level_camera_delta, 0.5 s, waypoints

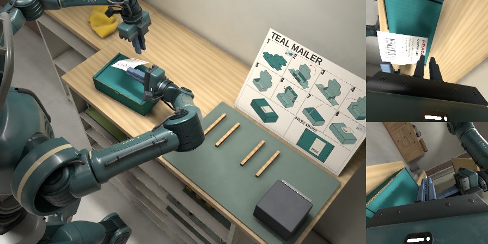R -184 964 895, -82 1 58, 12 -97 19, 0. L -160 958 999, 10 99 -8, 58 1 81, 13. Base. Camera 1124, -1 81 58, 100 1 0

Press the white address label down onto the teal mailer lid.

R501531501500499501504 L500502499500500500500 B500500500
